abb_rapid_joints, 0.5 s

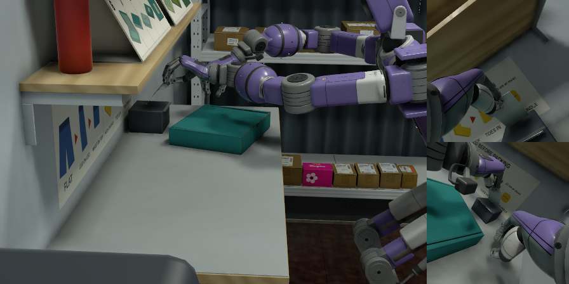R joints 122 60 -85 95 -109 43 -157, 663 -245 88, 24 9 -97, 91 32 26, 20, tips 15 29 124, 21 64 125, 4 64 125, -13 65 122. L joints 116 -1 -83 56 -14 -53 91, 796 -100 163, 82 -5 -58, -57 4 -82, 0, tips 15 -42 124, 21 -52 125, 4 -52 125, -12 -46 120. Torso joints 278. Base. Camera 514 1906 655, 6 -94 -33, -100 -7 1
T_ROB_R: MoveAbsJ [122.2,60.1,-84.7,94.6,-108.9,42.8,-157.4], vmax, fine, tool0;
T_ROB_R: g_MoveTo 20.0;
T_ROB_R: Set_thumb [15.0,29.2,124.1];
T_ROB_R: Set_index [20.9,64.1,125.0];
T_ROB_R: Set_middle [3.9,64.3,125.0];
T_ROB_R: Set_ring [-12.6,64.9,121.5];
T_ROB_L: MoveAbsJ [115.6,-1.5,-83.3,56.2,-14.4,-53.4,91.0], vmax, fine, tool0;
T_ROB_L: g_MoveTo 0.0;
T_ROB_L: Set_thumb [15.3,-41.5,123.5];
T_ROB_L: Set_index [20.9,-51.7,125.2];
T_ROB_L: Set_middle [4.1,-51.9,124.9];
T_ROB_L: Set_ring [-11.8,-45.7,120.5];
Set_torso [278.5];
Set_base [0.0,0.0,0.0];

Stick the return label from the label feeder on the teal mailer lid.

T_ROB_R: g_MoveTo 20.3;
T_ROB_R: Set_thumb [15.3,28.8,124.0];
T_ROB_R: Set_index [20.9,65.0,125.2];
T_ROB_R: Set_middle [4.0,64.4,125.0];
T_ROB_R: Set_ring [-12.7,64.8,121.5];
T_ROB_L: MoveAbsJ [115.2,1.7,-82.8,62.9,-13.8,-55.8,89.6], vmax, fine, tool0;
T_ROB_L: Set_thumb [16.3,-58.5,116.5];
T_ROB_L: Set_index [20.3,-42.1,121.1];
T_ROB_L: Set_middle [4.0,-46.7,122.7];
T_ROB_L: Set_ring [-12.1,-46.0,120.4];
Set_base [0.2,0.0,0.0];
